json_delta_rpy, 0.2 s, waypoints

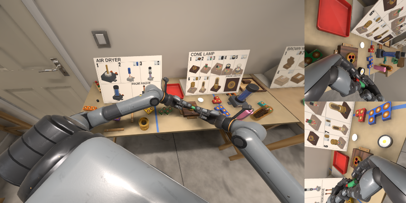R 502 -34 133, 5 100 -2, 57 -5 -82, 28, tips 17 25 124, 26 69 125, 6 69 125, -13 40 67. L 503 15 130, 0 -100 0, -58 0 82, 4, tips 17 -36 123, 24 -57 125, 6 -56 124, -14 -43 57. Base. Head 28 52. Camera 116 36 587, 54 29 -79, 48 -88 0

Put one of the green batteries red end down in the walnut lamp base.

{"right": {"position": {"x": 0.1, "y": -0.3, "z": -0.1}, "grip": 0.25, "thumb": {"thumb_x": 0.0, "thumb_y": 3.0, "thumb_z": 0.0}, "index": {"index_x": 0.0, "index_y": -3.0, "index_z": 0.0}, "middle": {"middle_x": 0.0, "middle_y": -3.0, "middle_z": 0.0}, "ring": {"ring_x": 0.0, "ring_y": 0.0, "ring_z": 0.1}}, "left": {"position": {"x": 0.1, "y": 0.0, "z": 0.0}, "grip": 0.00, "thumb": {"thumb_x": 1.1, "thumb_y": -13.1, "thumb_z": -4.4}, "index": {"index_x": -1.0, "index_y": 8.0, "index_z": -3.0}, "middle": {"middle_x": 0.0, "middle_y": 5.8, "middle_z": -2.5}, "ring": {"ring_x": 0.2, "ring_y": 0.4, "ring_z": 0.3}}}
